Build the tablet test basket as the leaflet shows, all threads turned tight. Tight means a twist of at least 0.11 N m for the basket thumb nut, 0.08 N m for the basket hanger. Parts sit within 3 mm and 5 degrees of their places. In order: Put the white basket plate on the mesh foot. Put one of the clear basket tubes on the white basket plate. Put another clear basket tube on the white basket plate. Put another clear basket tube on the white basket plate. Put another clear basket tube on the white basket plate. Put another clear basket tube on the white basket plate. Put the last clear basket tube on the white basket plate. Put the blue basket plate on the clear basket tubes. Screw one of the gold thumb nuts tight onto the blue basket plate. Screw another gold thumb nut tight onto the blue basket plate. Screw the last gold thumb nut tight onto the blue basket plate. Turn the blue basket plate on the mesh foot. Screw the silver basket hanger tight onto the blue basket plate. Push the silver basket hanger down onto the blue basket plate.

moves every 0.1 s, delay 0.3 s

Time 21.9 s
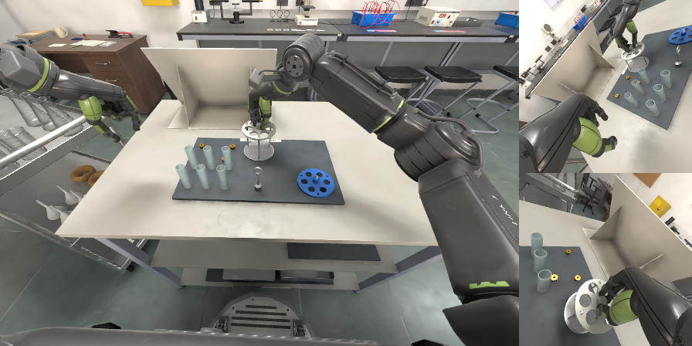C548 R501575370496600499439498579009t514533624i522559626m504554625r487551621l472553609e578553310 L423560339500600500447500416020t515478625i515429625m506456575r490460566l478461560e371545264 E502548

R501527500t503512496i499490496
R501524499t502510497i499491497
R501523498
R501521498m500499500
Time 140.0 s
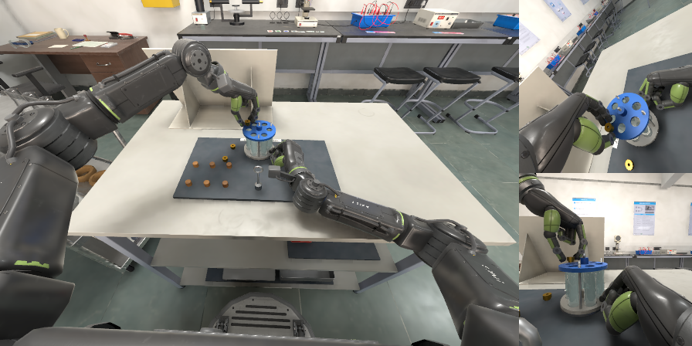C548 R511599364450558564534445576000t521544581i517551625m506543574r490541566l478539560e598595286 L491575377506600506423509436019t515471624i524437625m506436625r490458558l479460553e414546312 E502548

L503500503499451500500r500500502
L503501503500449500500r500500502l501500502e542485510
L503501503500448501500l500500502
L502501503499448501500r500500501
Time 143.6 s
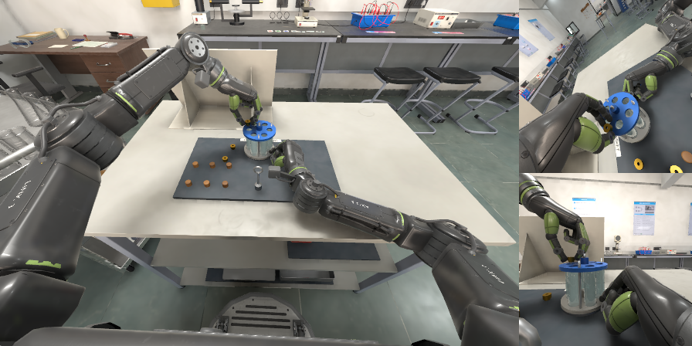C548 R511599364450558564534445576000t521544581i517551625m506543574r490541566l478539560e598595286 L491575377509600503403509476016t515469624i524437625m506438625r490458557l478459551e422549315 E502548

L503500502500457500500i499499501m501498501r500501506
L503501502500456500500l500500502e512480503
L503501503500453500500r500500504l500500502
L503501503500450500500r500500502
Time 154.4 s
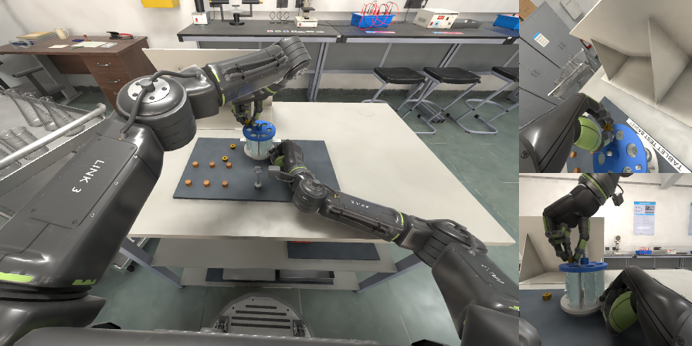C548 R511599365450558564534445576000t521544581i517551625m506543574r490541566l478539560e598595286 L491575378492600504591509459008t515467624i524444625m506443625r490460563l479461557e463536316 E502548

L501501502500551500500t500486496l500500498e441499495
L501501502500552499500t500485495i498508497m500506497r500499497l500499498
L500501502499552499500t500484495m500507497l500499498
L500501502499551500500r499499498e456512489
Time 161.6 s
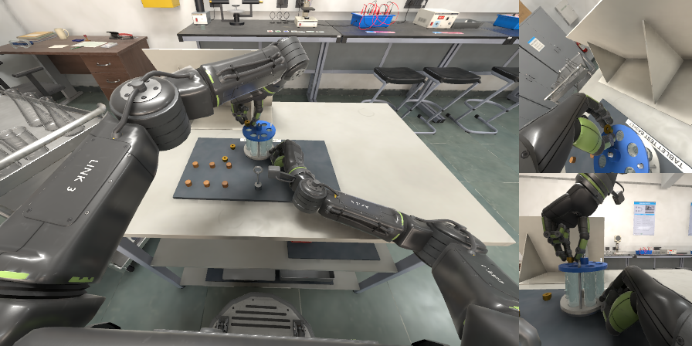C548 R511599364450558564534445576000t521544581i517551625m506543574r490541566l478539560e598595286 L491575378492600504593509463015t515472624i524443625m506441626r490460566l479461559e460537317 E502548

Lt501489498i499503499m499506498r500499498l500499498
Lt501483495i498506497m499509496r500500497l501500497
Lt501485495i498507497m500509496r500500497l501499497
L502502503500507501500t501485496i498508497m500510496r500500497l501499497
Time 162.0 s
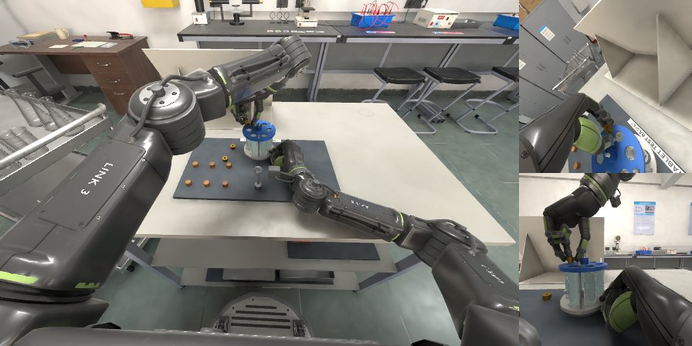C548 R511599364450558564534445576000t521544581i517551625m506543574r490541566l478539560e598595286 L491575378492600503595508471012t515470624i524445626m506440626r490460566l479461559e467538316 E502548

L501501502500520500500r500500497e467492506
L501501501500530500500r500500497l500500498
L501501501499537500500r500500497l500500498
L501501501499544500500e445494500
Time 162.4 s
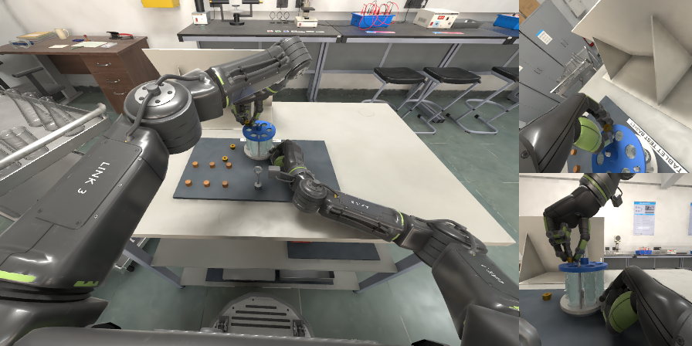C548 R511599364450558564534445576000t521544581i517551625m506543574r490541566l478539560e598595286 L491575378492600504592509463008t515467624i523445625m506441625r490460562l479460555e465537316 E502548

L500501501499549499500t501485495r500499497l500499498
L500501501499551499500
L501501502500552500500e446507490
L501501502500552500500t499485495r500499499l500499499
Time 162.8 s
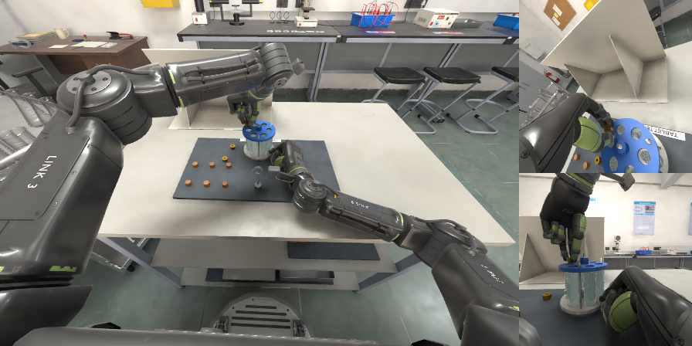C548 R511599364449558564534445576000t521544581i517551625m506543574r490541566l478539560e598595286 L491576377495600508556509418008t516467624i523445625m507442625r490460559l479460553e444534317 E502548

L500501502500550500500
L500501503500546499500e471514491
L500501504499543499500r499499499
L500502504499542499500
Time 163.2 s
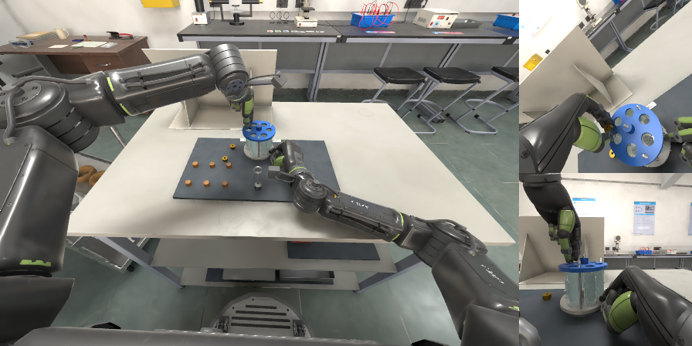C548 R511599364450558564534445576000t521544581i517551625m506543574r490541566l478539560e598595286 L491575377501600509483509402008t516467624i523445625m507442626r490458557l478459551e421537314 E502548

L500502505500541499500
L500502505500542500500t500493498i499504499m500505498
L500501505499543500500t499500500i500501500m500499500r501500500e526519511
L501502504499539499500t499502500i500498500m500498500
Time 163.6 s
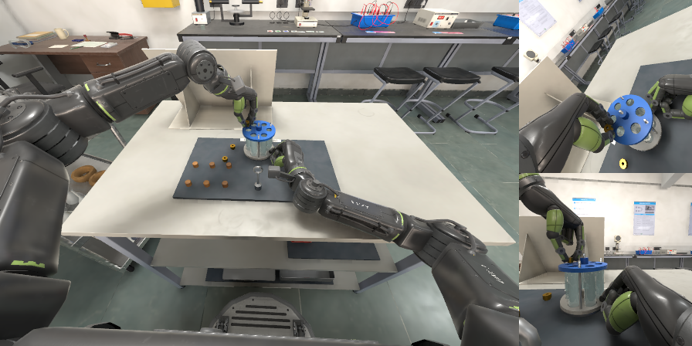C548 R511599364450558564534445576000t521544581i517551625m506543574r490541566l478539560e598595286 L491575377506600506428509431008t516467624i523445625m507442626r490458556l478458551e413543312 E502548

L502503504499524499500t499504500i500497499m500496500
L503502504499503500500t499505500i500492499m500494499r500501502l500501501
L502502504499479501500t499505500i500492499r500503503l501503503
L502502503499462501500t499500500i500495500m500497500r500501506l500501504
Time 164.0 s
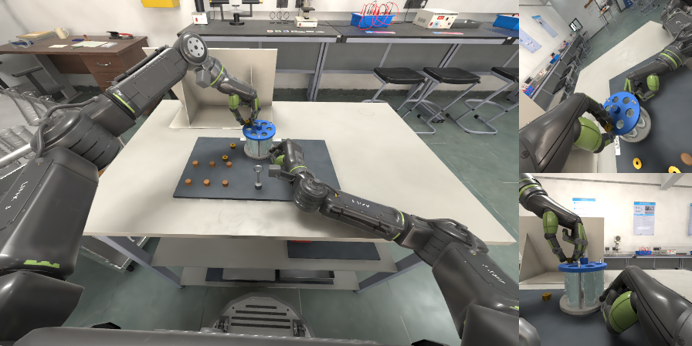C548 R512598365450558564534445576000t521544581i517551625m506543574r490541566l478539560e598595287 L491574377509600502402510482012t516469624i524442626m507440626r490458556l478458551e423550316 E502548

L502501502500457500500i500499500r500501504l500501503
L503500502500458500500m500501500r500500503
L503500502499458500500i500501500r500500502l500500503e493476495
L503501503499457500500
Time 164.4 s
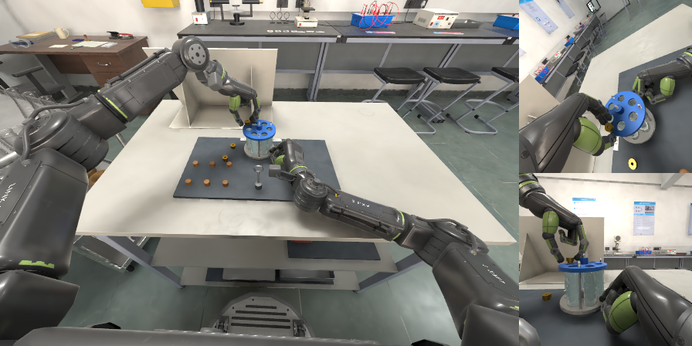C548 R512598365450558564534445576000t521544581i517551625m506543574r490541566l478539560e599595287 L491575377507600505414509449023t515473624i524434625m507435625r491460561l478460554e418549314 E502548

L503501503500455500500r500500502
L503501502500451500500r499500503l501501502e527483508
L503500503500449500500l501501502
Ri500501500 L503501503500448500500
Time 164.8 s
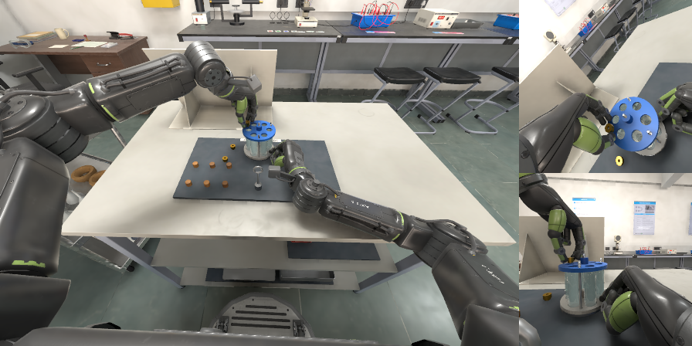C548 R511599364449558564534445576000t521544581i517551625m506543574r490541566l478539560e598595286 L491575377503600508460509409020t515471624i524435625m507436625r491460563l478460557e415542312 E502548

L502502503499447501500e554491509
L502502503499448501500
L503501503499449501500t500495500i500504500m500505500
L503502502499453501500t500500501e560500499
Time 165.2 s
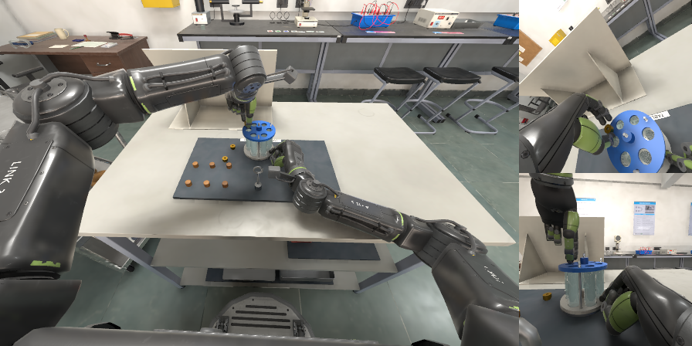C548 R511599364449558564534445576000t521544581i517551625m506543574r490541566l478539560e598595286 L491576377498600509533509406020t515471624i524435625m507436625r490460566l479461559e429536316 E502548

L503502502499457501500t500501500i500505500m500505500
L502501502499468500500t500502500i500505500m500505500
Ri499501500 L502503501499485500500i500505500m500501500
Li500505500
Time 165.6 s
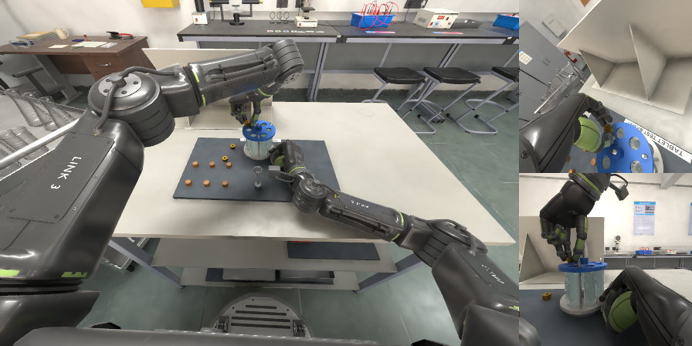C548 R511599365450558564534445576000t521544581i517551625m506543574r490541566l478539560e598595286 L491575378492600505587509451015t515470625i524439625m507440625r490460566l479461560e454535317 E502548

Lt500497499i500501499m499502499
Lt501491498i499503498m499505498r500500499l500500499
Lt501485496i498506497m499508497r500500497l501500497
L502501503t501486496m500508497
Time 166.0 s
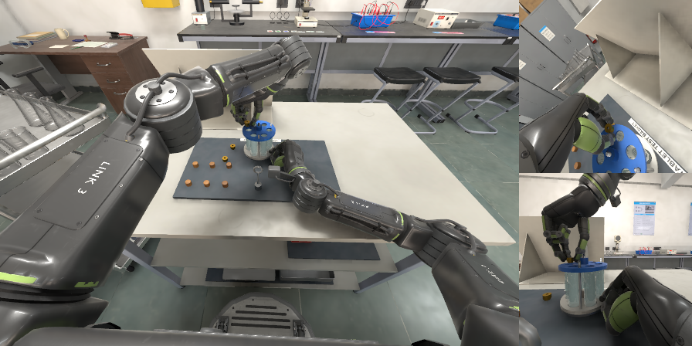C548 R511599365450558564534445576000t521544581i517551625m506543574r490541566l478539560e598595286 L491575377492600503595509471014t515471625i524443626m507441626r490460566l479461560e466537316 E502548

L502501504500509500500t501490497m500506497r500500497
L502501503500523500500r500500497l501500497
L501501502500534500500
L501501502499542500500t500491497m500505498r500500497
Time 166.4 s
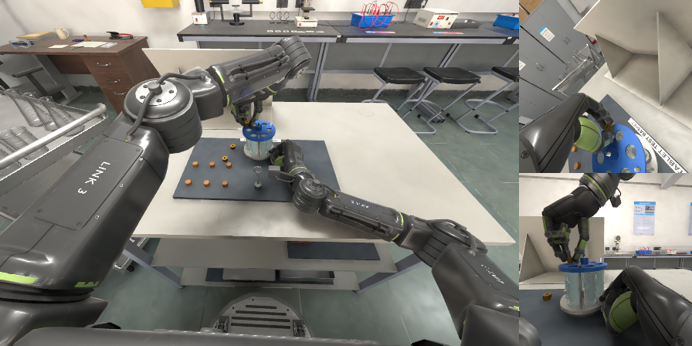C548 R511599365450558564534445576000t521544581i517551625m506543574r490541566l478539560e598595286 L491575377492600503595509469008t515467624i524443625m506443625r490460563l479461557e466537316 E502548

L501501502499548500500r500499497l500500498e441494498
L501500502500551500500t499490497l500500498
L502501502500552499500r500499497l500499498
L501501502499552499500t499488496m499506497r500499498e449509490
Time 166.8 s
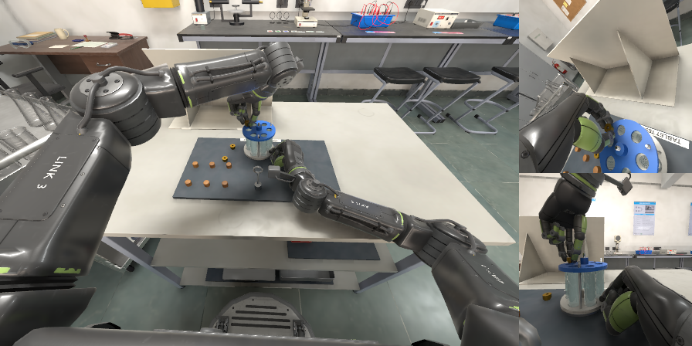C548 R511599365450558564534445576000t521544581i517551625m506543574r490541566l478539560e598595286 L491576377494600507565509425009t516467624i523443625m506443625r490460560l479461554e447535318 E502548

L501501502499551500500t500486496i499507498m499507497
L501501502500549500500r500499499l500499499
L501501503500545499500i499508497r500499499
L501501504499543499500i498508497l500499499
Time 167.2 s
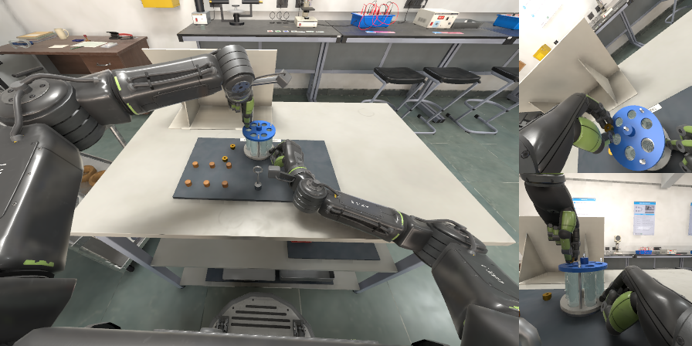C548 R511599364450558564534445576000t521544581i517551625m506543574r490541566l478539560e598595286 L491576377500600509495509401008t515467624i523443625m506443625r490459557l479460552e424536315 E502548

L501501504499542500500
L501501503500542500500t500489496i498506498m500506497r500499499
L501501504500543500500t500496499i500502499m500502499r500499500
L500501504500544500500t500501500i501499500m500499500r500501500
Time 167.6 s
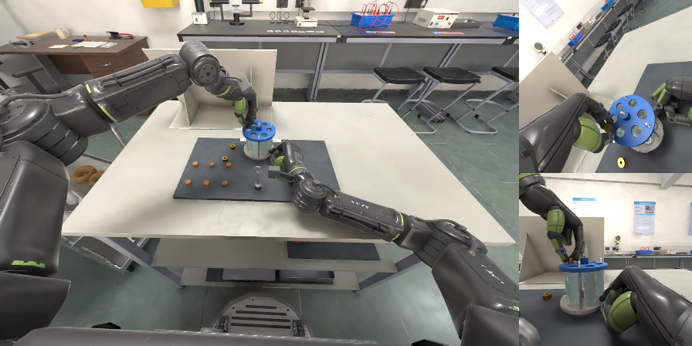C548 R511599364450558564534445576000t521544581i517551625m506543574r490541566l478539560e598595286 L491576377506600506435508425008t516467624i524444625m505444625r490458556l478459551e413543312 E502548

L501502503500534499500t500503500i501497500m500497500r500501500
L502502502500516499500t499504500i500497500m500495500
L502502502500493501500m500496500
L501501502500471502500i500497500m500497500r500500501l500501501
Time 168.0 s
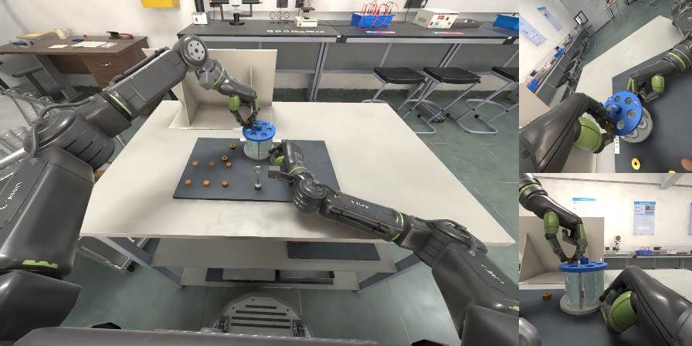C548 R511599364450558564534445576000t521544581i517551625m506543574r490541566l478539560e598595286 L491575377509600502403509476011t516468624i525441625m505443625r490458556l478459551e420549315 E502548

L501500502500459501500t500499500i500497500m500497500r500501504l500501504
L502500502500457500500t499499500r500501503l500501503
L503501502500458500500i499498500m501498500r500501506l501501505
L503501502500458500500l500500503
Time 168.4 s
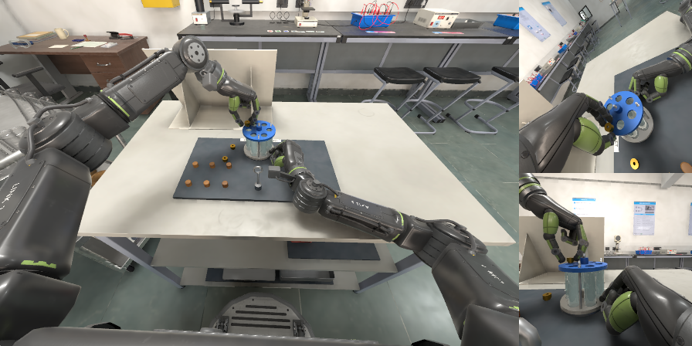C548 R511599364450558564534445576000t521544581i517551625m506543574r490541566l478539560e598595286 L490576377507600504410508458018t516471624i524438625m505438625r491459557l478459551e419549314 E502548

L503501502499456500500r500501503l500500503e508481501
L503501502499453500500r500500502l500500502
L502501503500451500500r500500502
L503501503500449500500t500501500l500500502e541484510
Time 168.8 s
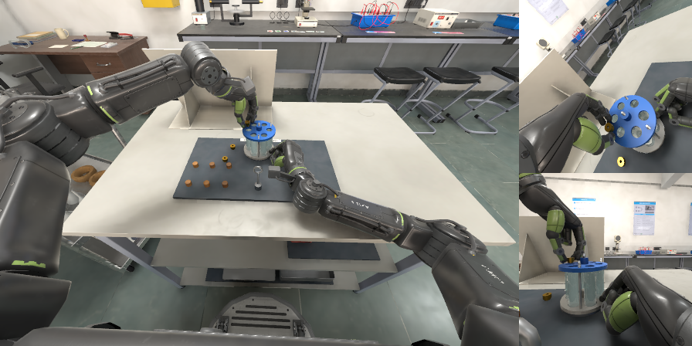C548 R511599364450558564534445576000t521544581i517551625m506543574r490541566l478539560e598595286 L491576377504600508452509413019t515470624i524436625m506436625r491460563l478460557e414543312 E502548

L503501503500448500500r499500502
L502500503500448501500l501501501
L502502503499447501500
L503502503498451501500t500496500i500504500m500504500e559500501
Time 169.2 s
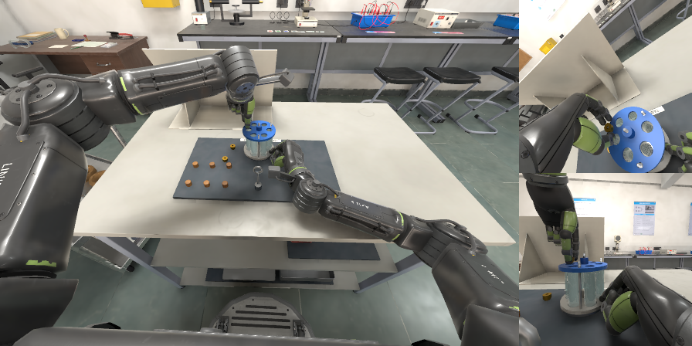C548 R511599364450558564534445576000t521544581i517551625m506543574r490541566l478539560e598595286 L491576377499600509522509403020t515471624i523436625m506436625r491460565l478460559e426536315 E502548

L503503502498458501500e556497497
L502502502499462501500i500505500m500505500
L502501502500473501500t500501500i500505500m500505500
L502502502500488500500i500505500m500505500
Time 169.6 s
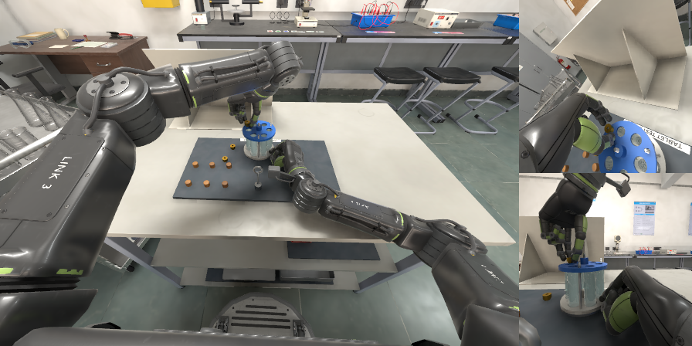C548 R511599364449558564534445576000t521544581i517551625m506543574r490541566l478539560e598595286 L491575377493600505581509442017t515470624i524438625m506438625r490460566l479461560e449535318 E502548

Li500500499m500505500
L502502503499500500500t501495499i499502499m500501499r500499499
Lt501488497i499505498m499503497r500499498l500499498
Lt502485496i499507498m499505497r500500497l501500497
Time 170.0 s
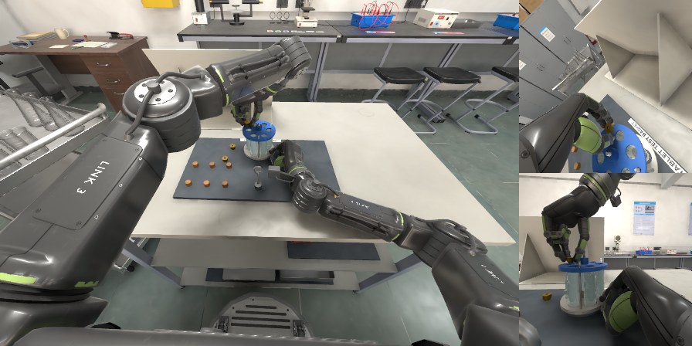C548 R511599364450558564534445576000t521544581i517551625m506543574r490541566l478539560e598595286 L490575377492600504595509470012t515470624i524442626m506443626r490460566l479461560e465536316 E502548

Ri499500499 Lt501490497i499506498r500500497l501500497
L501501503500510500500i499506498r500500497l501500497
L501501503500525500500r500500497e463491506
L501501503500536500500t501490497i499507498r500500497l500500498
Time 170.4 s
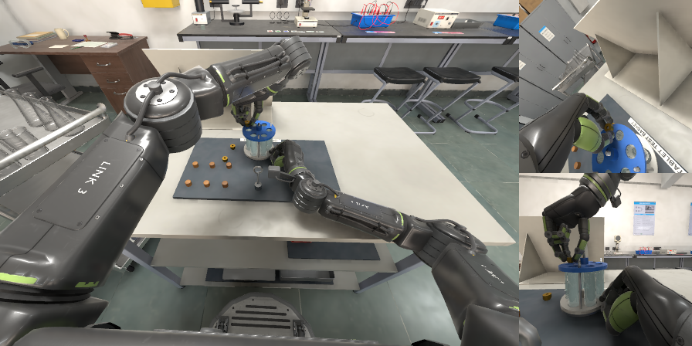C548 R511599364450558564534445576000t521544581i517551625m506543574r490541566l478539560e598595286 L491576377492600503595509470009t515467624i524442625m506443625r490460564l479461557e466536316 E502548

L502500502499541500500r500500497l500500498
L502500502499544500500i499506498l500500498e447491497
L501501502500546499500i498506498r500499497l500499498
L501500502500540499500
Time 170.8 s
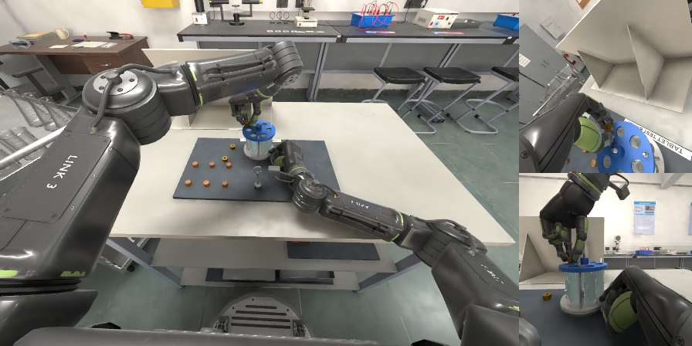C548 R511599364449558564534445576000t521544581i517551625m506543574r490541566l478539560e598595286 L491576377493600506577509436008t515467624i524443625m506444625r490460560l479461554e453534317 E502548

L502500502500523500500t500488497l500499499
Lt500487496i498508497m500505497r500499499l500499499
Ri499501500
Lm500506497r500498499l500499499
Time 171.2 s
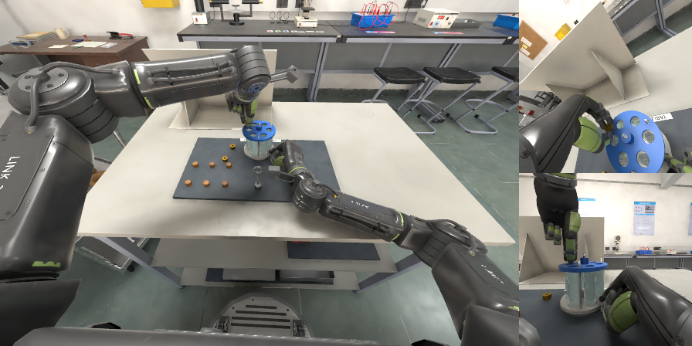C548 R511599364450558564534445576000t521544581i517551625m506543574r490541566l478539560e598595286 L491576377498600509527509404008t516467624i524443625m506444625r490459557l478460552e431533316 E502548

L501501503499505500500t500487496
L501501503499522500500
L501501502499538500500e465507491
L500501502500545500500i499509497
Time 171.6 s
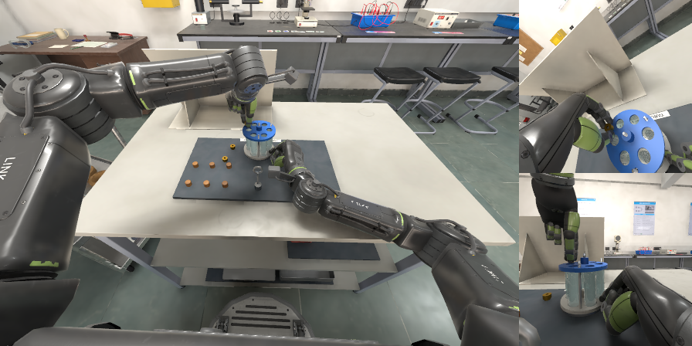C548 R511599364450558564534445576000t521544581i517551625m506543574r490541566l478539560e598595286 L491576377498600509524510403008t515466624i523443625m506443625r490458556l478458551e430533315 E502548

L500501502500545500500t499486495
L501501503500543499500
L501501504500539499500
L501500504500525499500
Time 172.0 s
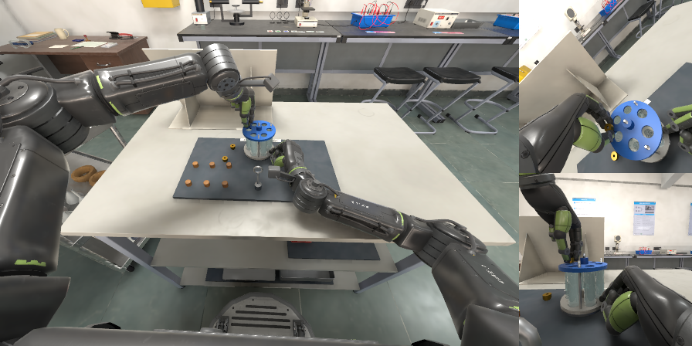C548 R511599364450558564534445576000t521544581i517551625m506543574r490541566l478539560e598595286 L491576377502600509471509405008t515466624i524443625m506443625r490457556l478458551e418536313 E502548

hold
hold
hold
L501501502500500501500t500493498i499504498m500503499
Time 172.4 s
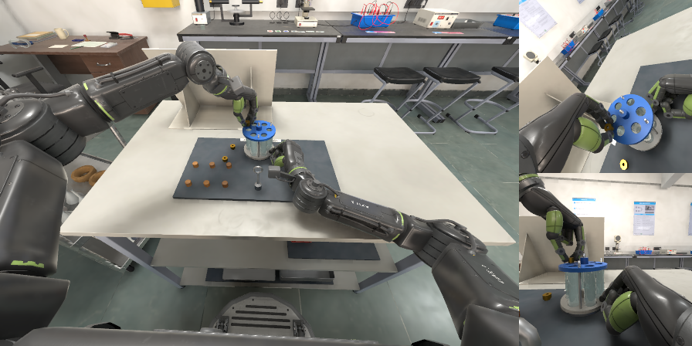C548 R511599364450558564534445576000t521544581i517551625m506543574r490541566l478539560e598595286 L491576377507600507432509428008t514466624i524443625m506443625r490457556l478458551e413543311 E502548

Lt500501500i500501500m500501500
Lt500502500i500498500m500498500
Lt500504500i500496500m500496500
hold
Lt500502500
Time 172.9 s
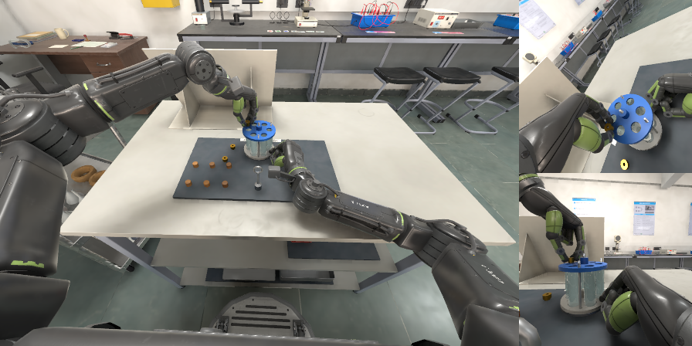C548 R511599364450558564534445576000t521544581i517551625m506543574r490541566l478539560e598595286 L491575377506600507432510428010t514467624i524442626m506442625r490457556l478458551e413543311 E502548

Li500496500m500497500r500501502l500501501
L502501503r500503503l501503503
Lr500502506l500501504
Lt501500501m501499500r500501504l500501503
L502501502499491500500i499500500r500500503l500499504
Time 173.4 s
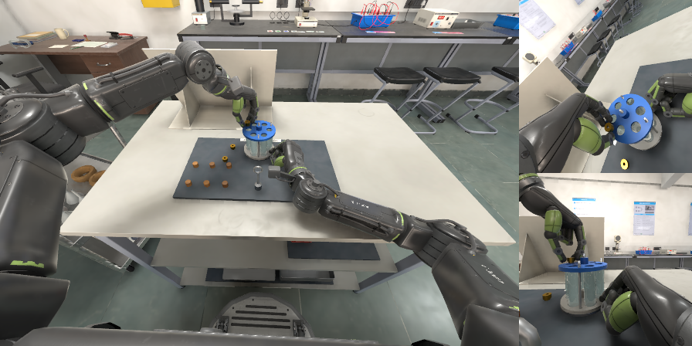C548 R511599364450558564534445576000t521544581i517551625m506543574r490541566l478539560e598595286 L491575377506600507432509428017t514470624i524438625m506438625r490458556l478459551e413543311 E502548

L502501502499474500500r500500502l501501504
L502501502500462501500m500499500r500500502l501501504
L503502502500455501500r500500502
L503501503500450500500r500500502
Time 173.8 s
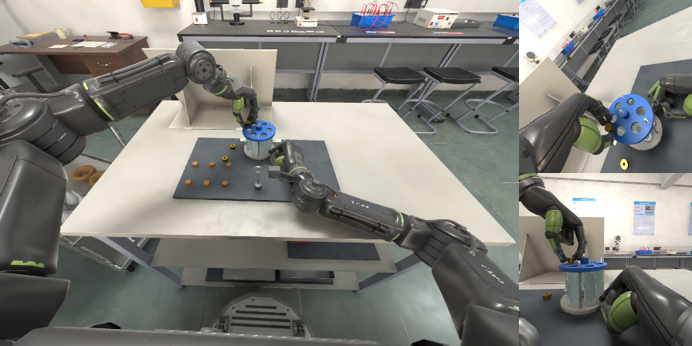C548 R511599364450558564534445576000t521544581i517551625m506543574r490541566l478539560e598595286 L491575377506600507435509424020t515471624i524435625m506436625r490460562l478460556e413542311 E502548

L503501503500447500500r500500502
L502501504499445501500e553488511
L502501503499445501500e558491508
L502501503500445501500t500496500i500503500m500504500
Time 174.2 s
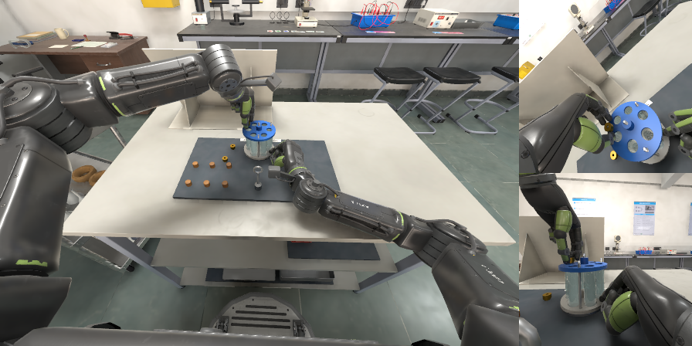C548 R511599364450558564534445576000t521544581i517551625m506543574r490541566l478539560e598595286 L491576377501600509492509401020t515470625i523435625m506435625r490460564l479461559e421536314 E502548

L502502502500451501500t500494500i500505500m500505500
L503503502499458501500t500499500i500505500m500505500
L502503503499463501500i500505500m500505500
L502502503499476501500i500505500m500505500
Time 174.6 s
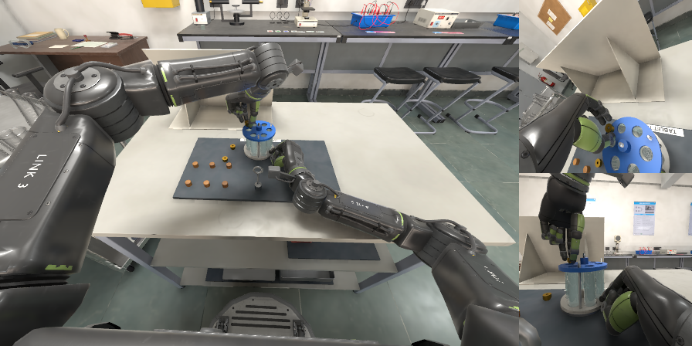C548 R511599364450558564534445576000t521544581i517551625m506543574r490541566l478539560e598595286 L490575377495600507567509426019t515470625i523436625m506436625r490460566l479461559e445533317 E502548

Li501500500m500505500
L501502502499498500500t501493498i500503499m500502498
L502502502500500500500t501486496i499505498m499504497r500499498l500499498
L502502503t501484496i498507498m499505497r500500497l501500497
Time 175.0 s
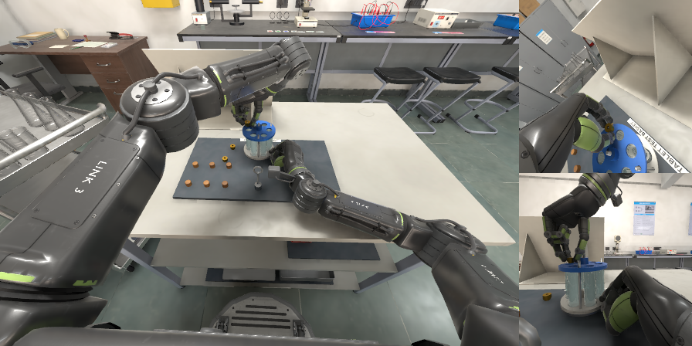C548 R511599364449558564534445576000t521544581i517551625m506543574r490541566l478539560e598595286 L491575377492600503595509469013t515469625i524441626m506441626r490460566l479461559e465537316 E502548

Lt501488497l501500497
L501501503499501500500i498507497r500500497l501500497
L501501504499513500500i499508497m500504498r500500497
L501501504500528500500l500500498e460490506
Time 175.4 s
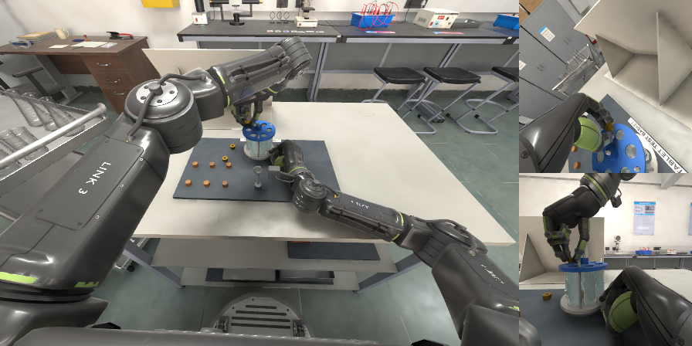C548 R511599364450558564534445576000t521544581i517551625m506543574r490541566l478539560e598595286 L491576377492600503595509470009t514466624i524441626m506443625r490459564l479461558e466537316 E502548

L501501504500537500500r499500497l500500498e450488504
L501501503500542500500t501487496i498508497l500500498e447491501
L501501503499544499500t501485495i498509497m500504498r500499497l500499498
L501501502499545499500t500488496i498508497m501502499r500499498
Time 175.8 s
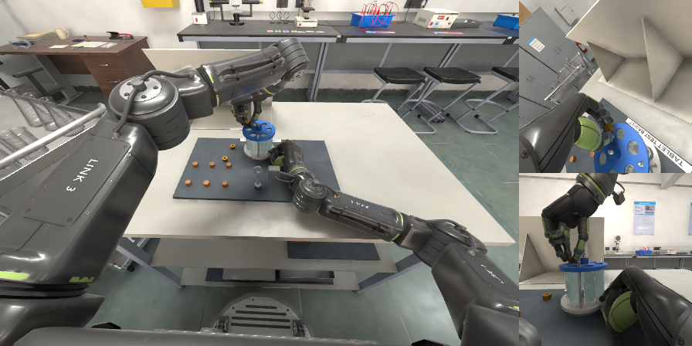C548 R511599365449558564534445576000t521544581i517551625m506543574r490541566l478539560e598595286 L491576377492600505587509452009t515467624i524441625m506444624r491460561l479461555e457535317 E502548

L502500502500537500500t499488496i498509497l500499499
L502500502500520500500t498487496i498510497m500503499r500499499l500499499
Ri499502500 Lt497487495i498511496
Lt497486495i498512495r500499499l500499499
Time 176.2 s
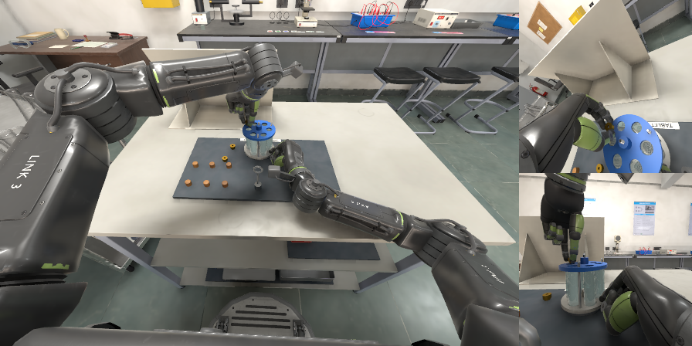C548 R511599365450558564534445576000t521544581i517551625m506543574r490541566l478539560e598595287 L491576378497600508541509409008t517466624i524441626m506444624r490459557l479460552e435534317 E502548

Lm500504498r499499499
Lt498492498i498507498m500502499r500499500
Lt500499500i499500500m500501500r500500501
Lt500502500i500497500m500498500l500501501
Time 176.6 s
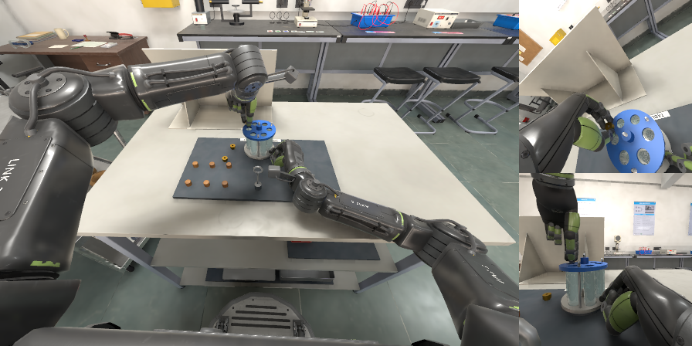C548 R511599365450558564534445576000t521544581i517551625m506543574r490541566l478539560e598595286 L491575378498600509525509404007t517465624i525441626m506444624r490458557l478459551e430534316 E502548

Lt500504500i500496500m500496500r500501500
Lt500504500i500496500m500495500
hold
Lt500501500i500498500m500496500r500500501
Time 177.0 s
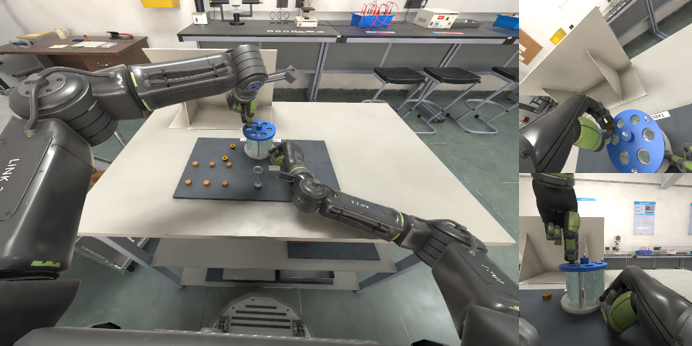C548 R511599365450558564534445576000t521544581i517551625m506543574r490541566l478539560e598595286 L491575378498600509525509404011t517467624i525438626m506443625r490458557l478459551e430534316 E502548

Lt499501500r500500503l501501504
Li499500500r500501503l501501503
Lt498501500m501498501r500501507
L501502503500508500500t498495500i499507500m501504501r500501507l500501505e492497498
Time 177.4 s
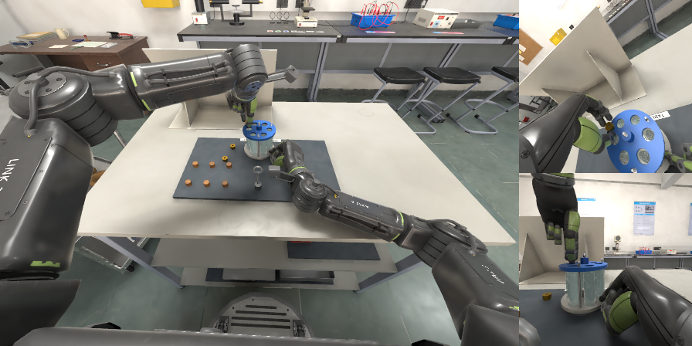C548 R511599365450558564534445576000t521544581i517551625m506543574r490541566l478539560e598595286 L491575378498600509525509404018t517470624i524435626m506438625r490459557l478459552e430534316 E502548

L501502503500523500500t499495500
L500501503500528500500i500507499m500506500
L500501502500517500500t500501500i500503499m500506499
Lt500494498i500505498m500503498r500500499
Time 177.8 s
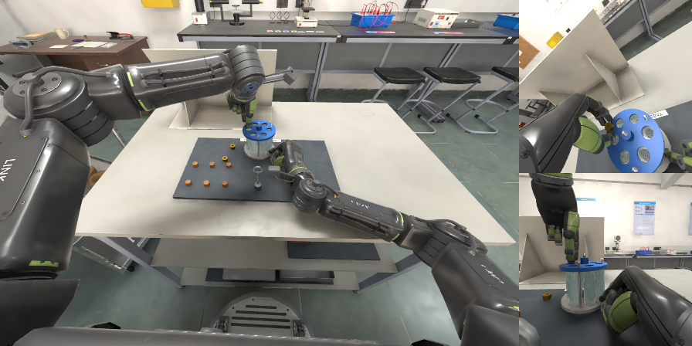C548 R511599364449558564534445576000t521544581i517551625m506543574r490541566l478539560e598595286 L491576378499600509516509402015t515468624i524438626m507438626r490460565l479461557e429534315 E502548

Lt501487496i499507498m499504498r500500497l501499498
Lt502481494i498509497m499506497
Lt502488496i498507498m500504498r500500497l501499497
Lr500500497
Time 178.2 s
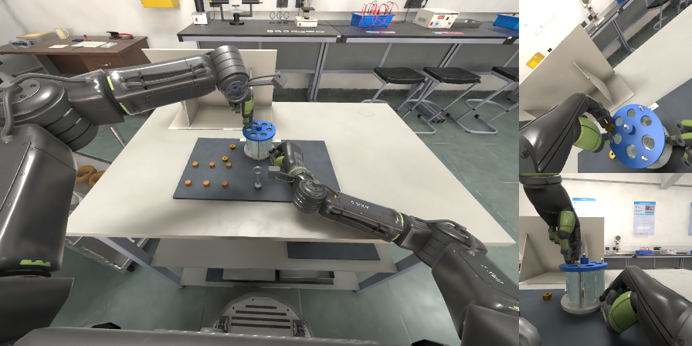C548 R511599364449558564534445576000t521544581i517551625m506543574r490541566l478539560e598595286 L491576377501600510495510401011t515467624i524441625m507442625r490460566l478461559e422536314 E502548

L502500503499507500500t502490497i499508497l500500498
Ri500501500 L502501503499523500500r500500497l500500498
L501501503499536500500
L500501503500541500500r500500497l500499498
